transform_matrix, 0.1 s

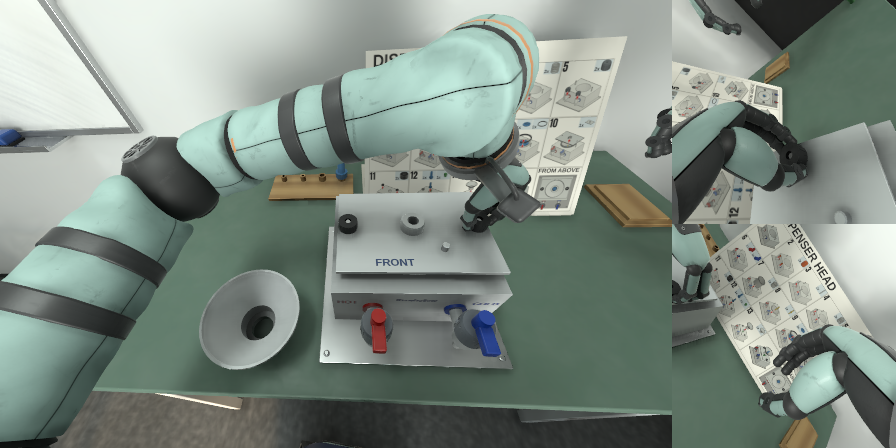R 531 -309 221, 0 0 -100, 91 42 0, 31, tips 13 17 104, 20 61 105, 6 61 105. L 504 -131 135, 0 1 -100, -56 83 1, 19, tips 13 -22 104, 20 -54 105, 5 -54 105. Base. Camera 262 13 385, 64 14 -75, 15 -99 -6
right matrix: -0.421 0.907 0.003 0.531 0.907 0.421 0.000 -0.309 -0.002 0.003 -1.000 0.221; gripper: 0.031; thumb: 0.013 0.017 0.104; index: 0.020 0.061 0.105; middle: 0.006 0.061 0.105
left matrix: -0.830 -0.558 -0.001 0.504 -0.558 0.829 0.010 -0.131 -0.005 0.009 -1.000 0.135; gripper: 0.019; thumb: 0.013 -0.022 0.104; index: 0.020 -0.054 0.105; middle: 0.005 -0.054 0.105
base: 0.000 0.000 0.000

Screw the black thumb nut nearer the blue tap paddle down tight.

right matrix: -0.421 0.907 0.003 0.531 0.907 0.421 0.000 -0.309 -0.002 0.002 -1.000 0.221; thumb: 0.013 0.018 0.104
left matrix: -0.992 -0.130 -0.007 0.504 -0.130 0.992 0.002 -0.132 0.006 0.003 -1.000 0.135; gripper: 0.004; thumb: 0.013 -0.036 0.101; index: 0.019 -0.046 0.103; middle: 0.005 -0.046 0.102
